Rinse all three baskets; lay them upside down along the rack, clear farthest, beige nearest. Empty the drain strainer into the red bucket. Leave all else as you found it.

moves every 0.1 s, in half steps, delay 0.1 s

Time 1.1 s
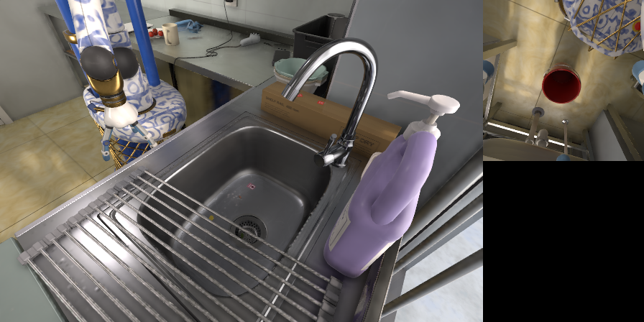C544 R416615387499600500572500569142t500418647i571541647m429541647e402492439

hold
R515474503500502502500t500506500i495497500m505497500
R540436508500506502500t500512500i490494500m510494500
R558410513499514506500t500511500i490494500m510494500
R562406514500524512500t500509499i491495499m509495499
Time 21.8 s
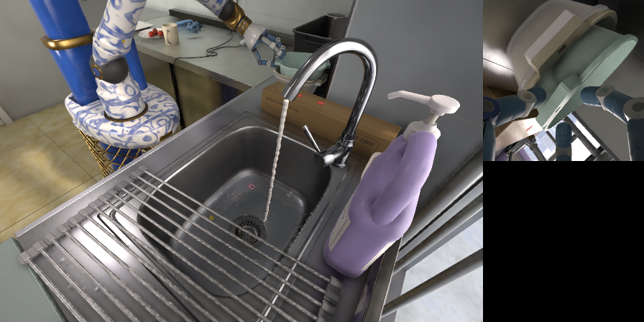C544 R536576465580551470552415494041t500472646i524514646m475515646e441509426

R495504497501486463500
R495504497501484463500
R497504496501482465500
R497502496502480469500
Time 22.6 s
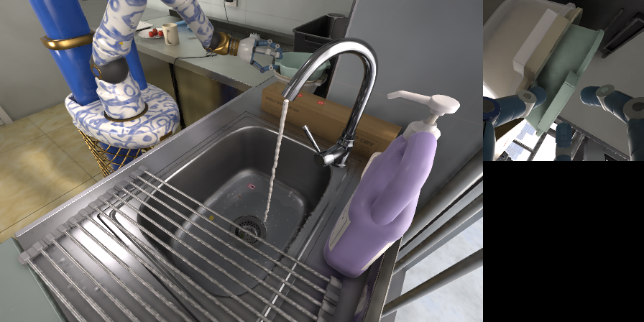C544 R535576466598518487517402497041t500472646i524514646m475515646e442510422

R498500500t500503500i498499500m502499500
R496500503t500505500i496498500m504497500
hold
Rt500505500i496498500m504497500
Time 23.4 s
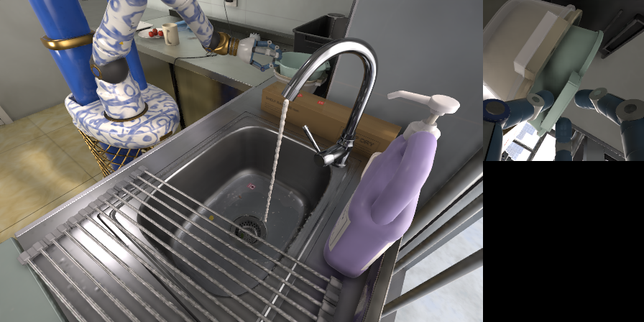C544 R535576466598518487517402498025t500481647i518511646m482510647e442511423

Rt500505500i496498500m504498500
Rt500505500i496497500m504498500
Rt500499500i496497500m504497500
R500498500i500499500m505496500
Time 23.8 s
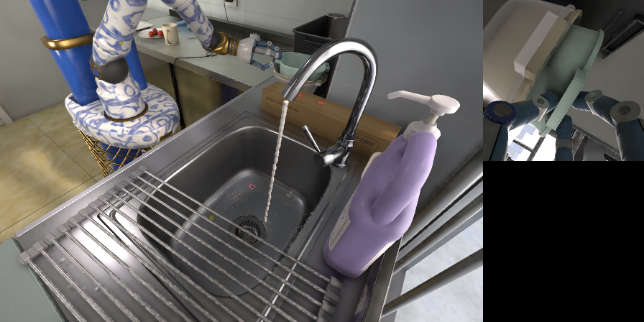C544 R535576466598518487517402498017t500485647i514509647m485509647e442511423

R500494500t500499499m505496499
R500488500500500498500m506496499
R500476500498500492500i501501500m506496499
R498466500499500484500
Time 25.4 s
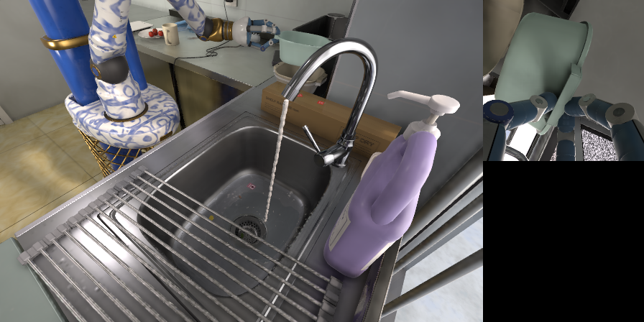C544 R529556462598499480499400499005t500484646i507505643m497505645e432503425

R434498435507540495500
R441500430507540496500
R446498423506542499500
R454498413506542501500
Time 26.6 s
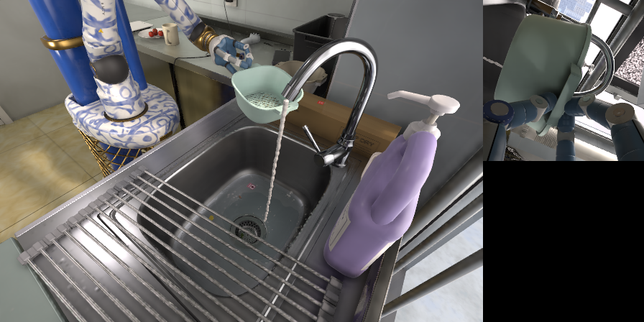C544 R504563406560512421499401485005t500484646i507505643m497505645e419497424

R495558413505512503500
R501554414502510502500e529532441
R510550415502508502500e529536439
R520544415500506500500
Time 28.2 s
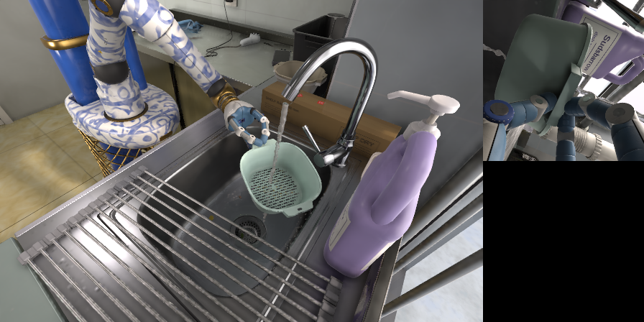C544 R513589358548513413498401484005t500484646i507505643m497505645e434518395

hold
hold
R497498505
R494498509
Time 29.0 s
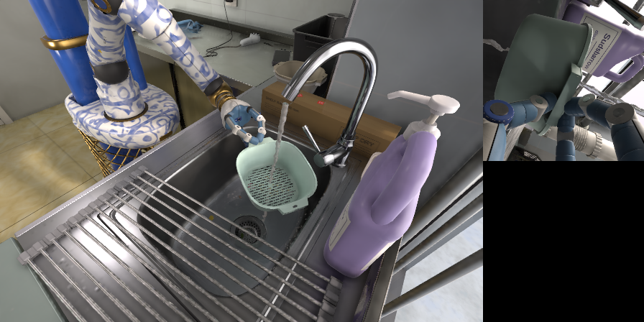C544 R510589360548513413498401484005t500484646i507505643m496505645e433517396

R490498490
R493500485
R499500484
R505500485
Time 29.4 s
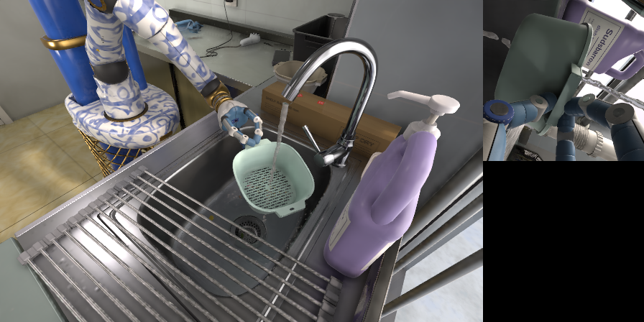C544 R508589358548513413498401484005t500484646i507505643m496505645e431516396

R510500490
R513500493
R515498501
R515498505
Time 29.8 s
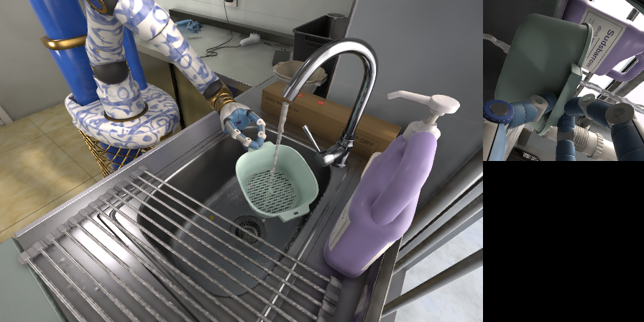C544 R511589356548513413498401484005t500484646i507505643m496505645e432517395

R513500512
R505500515
R499498515
R494500513
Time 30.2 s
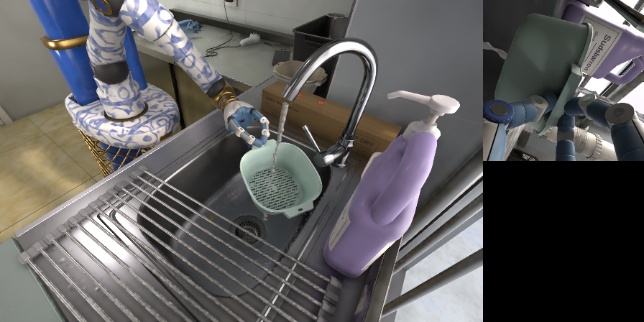C544 R513589358548513413498401484005t500484646i507505643m496505645e434518395

R490500510
R485500507
R484498501
R487498494
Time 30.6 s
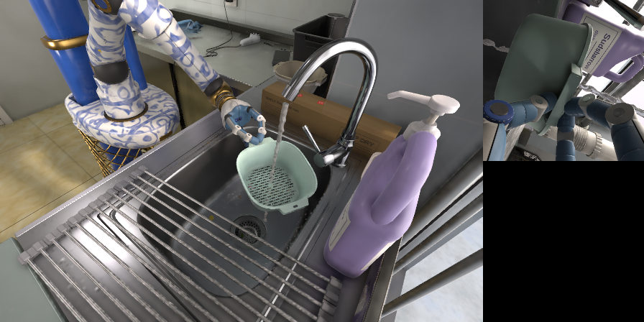C544 R510589360548513413498401484005t500484646i507505643m496505645e433517396

R490498490t500523487
R493500485
R499500484
R505500485e498508488
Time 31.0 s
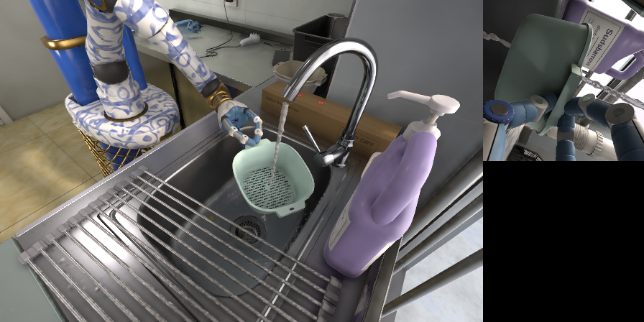C544 R508589358548513413498401484005t500484646i507505643m496505645e431516396

R510500490
R513500493
R516498501
R516498507
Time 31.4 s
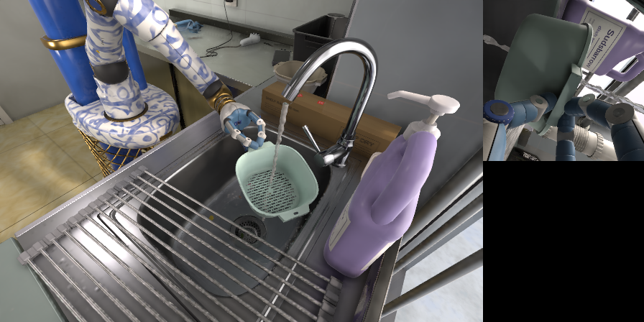C544 R511589356548513413498401484005t500484646i507505643m496505645e432517394

R511500512
R505500515
R499500515
R494500513
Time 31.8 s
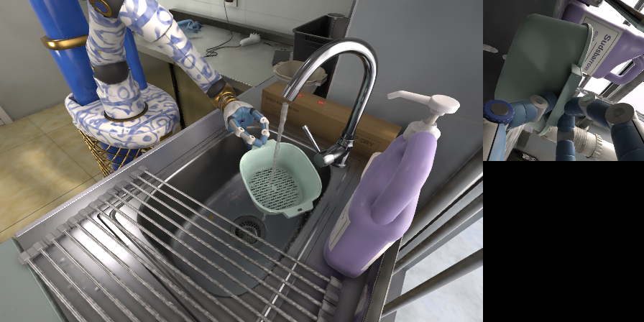C544 R513589358548513413498401484005t500484646i507505643m496505645e433518395

R490500510m519483483
R487498507
R484498499
R485498495
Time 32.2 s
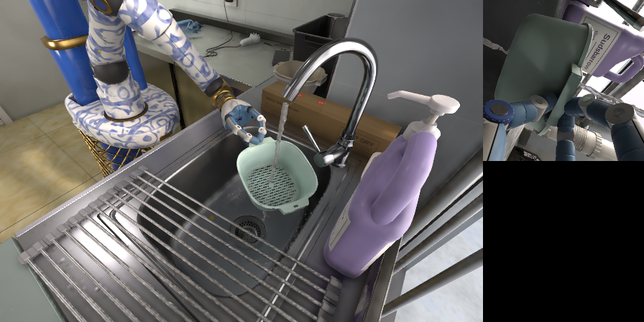C544 R510589360548513413498401484005t500484646i507505643m496505645e433517396

R490500490
R493500487
R499500484
R505498485
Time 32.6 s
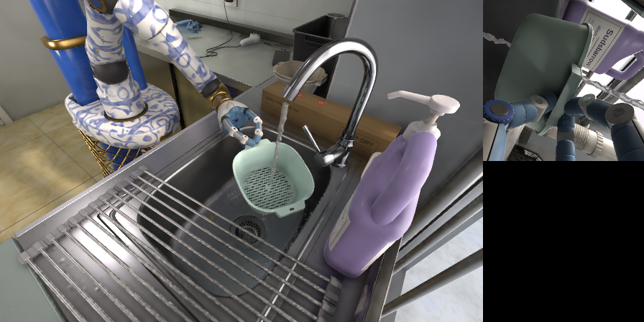C544 R508589358548513413498401484005t500484646i507505643m496505645e431517395

R512498489
R515500493
R515500501
R513498506
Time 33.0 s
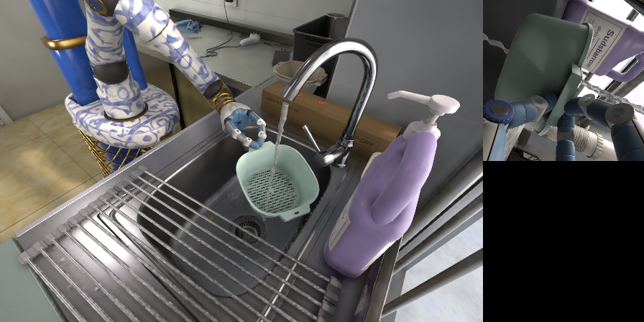C544 R511589356548513413498401484005t500484646i507505643m496505645e432517394

R510498510
R507500513
R502500512
hold
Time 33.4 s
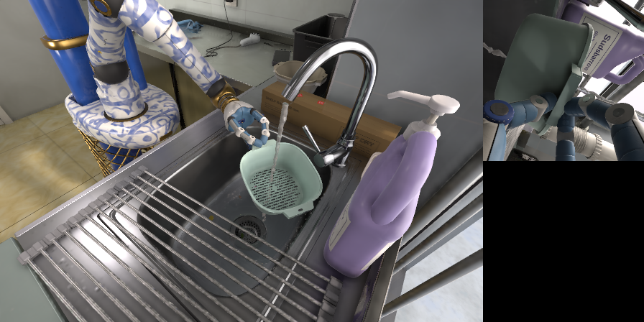C544 R513589358548513413498401484005t500484646i507505643m496505645e433518395

hold
hold
hold
hold
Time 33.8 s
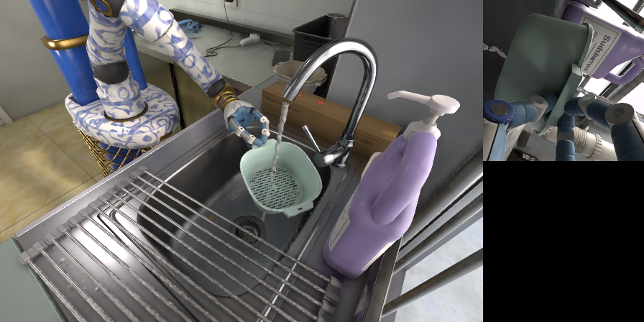C544 R513589358548513413498401484005t500484646i507505643m496505645e434518395

hold
hold
hold
hold
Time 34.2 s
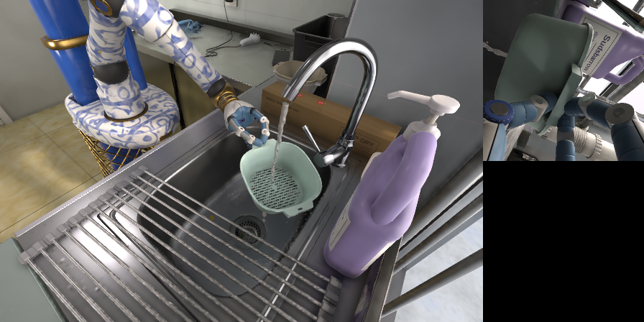C544 R513589358548513413498401484005t500484646i507505643m496505645e434518395

hold
hold
hold
hold
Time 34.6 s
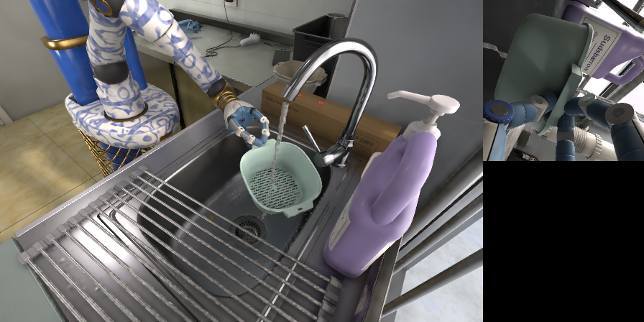C544 R513589358548513413498401484005t500484646i507505643m496505645e434518395

hold
hold
hold
hold
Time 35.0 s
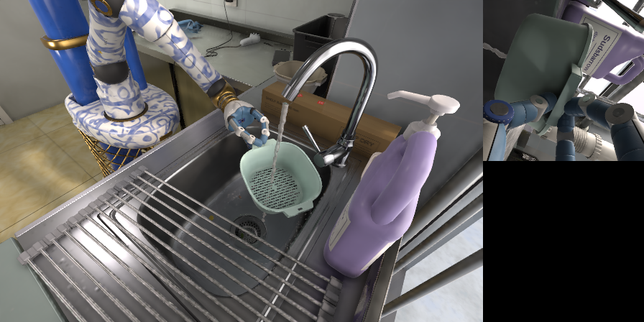C544 R513589358548513413498401484005t500484646i507505643m496505645e434518395

hold
hold
hold
hold
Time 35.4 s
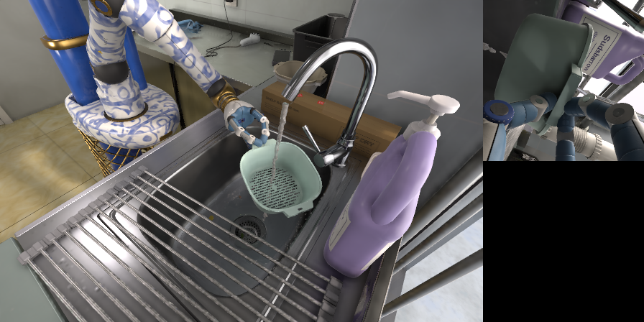C544 R513589358548513413498401484005t500484646i507505643m496505645e434518395

hold
hold
Rt500524486m519484484
hold
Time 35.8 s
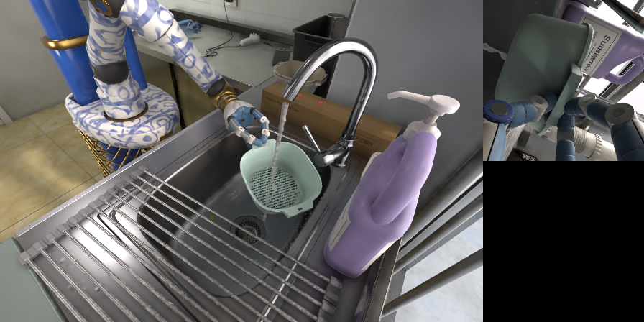C544 R513589358548513413498401484005t500484646i507505643m496505645e434518395

hold
hold
hold
hold
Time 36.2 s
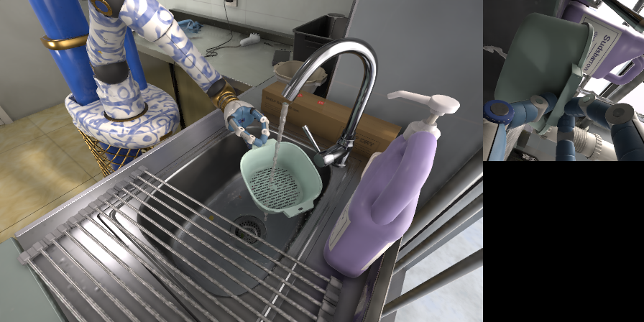C544 R513589358548513413498401484005t500484646i507505643m496505645e434518395

hold
hold
hold
hold
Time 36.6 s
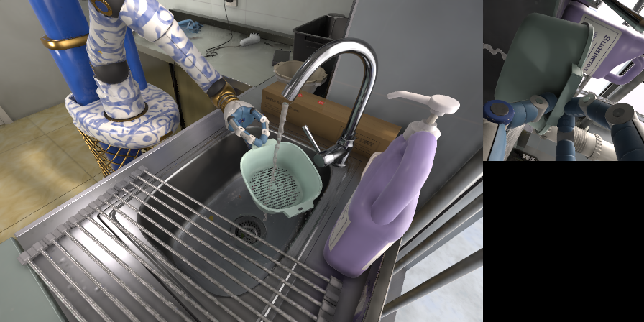C544 R513589358548513413498401484005t500484646i507505643m496505645e434518395

hold
hold
hold
hold
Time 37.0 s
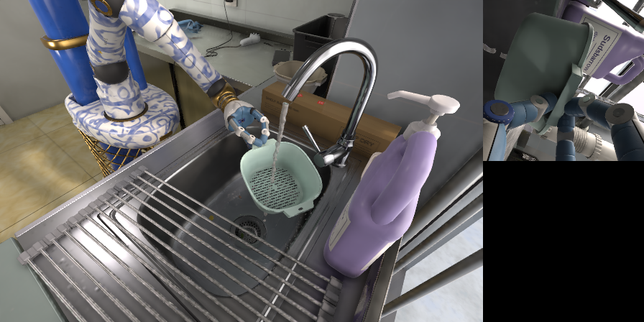C544 R513589358548513413498401484005t500484646i507505643m496505645e434518395

hold
hold
hold
hold
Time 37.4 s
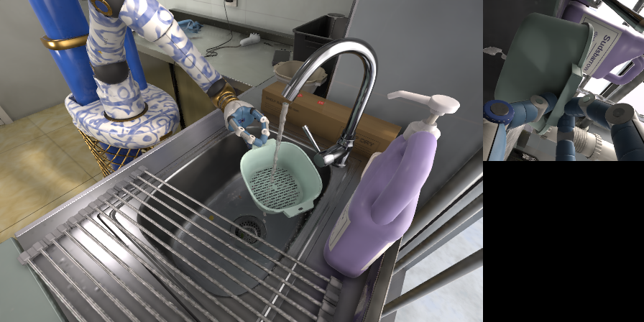C544 R513589358548513413498401484005t500484646i507505643m496505645e434518395

hold
hold
R488492502497498515500
R474484505496498531500
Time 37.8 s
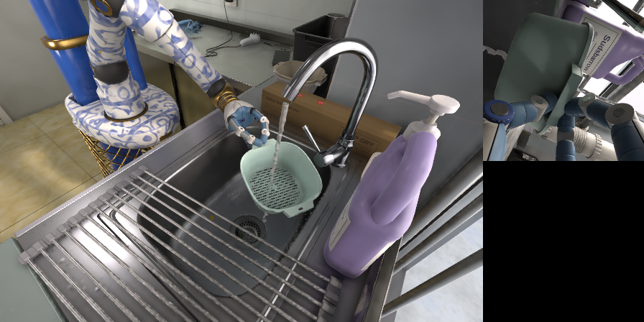C544 R513589358548513413499401484005t500484646i507505643m496505645e434518395

R467478507493496538500
R469478506493496538500
R471480506494496540500
R469480506496498540500
